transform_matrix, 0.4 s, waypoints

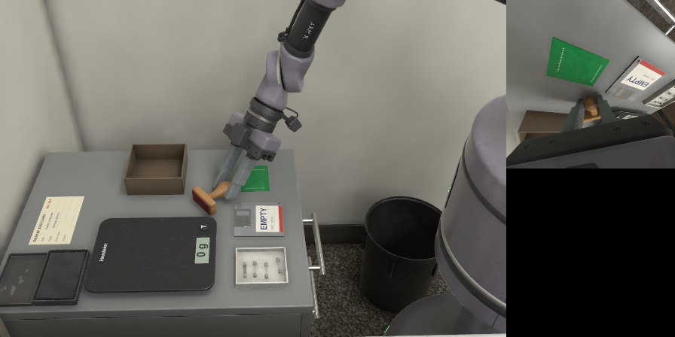R 531 233 19, 8 57 -82, -99 14 0, 29. Camera -54 767 757, 52 -55 -66, -72 -69 0
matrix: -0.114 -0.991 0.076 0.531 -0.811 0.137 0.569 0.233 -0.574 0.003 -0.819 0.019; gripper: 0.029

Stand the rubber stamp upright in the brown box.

matrix: -0.489 -0.861 0.140 0.532 -0.659 0.470 0.587 0.233 -0.571 0.195 -0.798 0.075; gripper: 0.021
